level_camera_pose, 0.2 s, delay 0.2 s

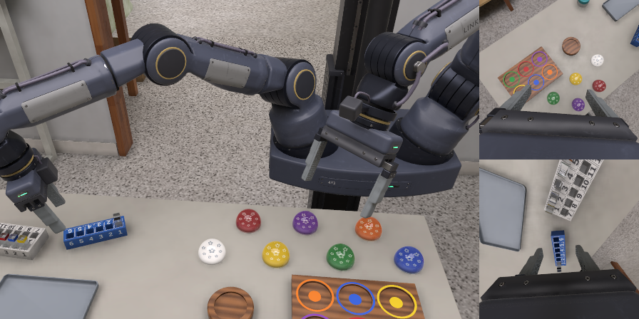R -351 562 568, 24 97 8, -33 0 95, 65. L 158 456 510, -31 91 -28, -67 0 74, 110. Camera 647, 0 61 79, 100 0 0
R412641392524597508467500595065 L540614377469591472433500574110

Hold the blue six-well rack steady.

R414650392525597509467500595065
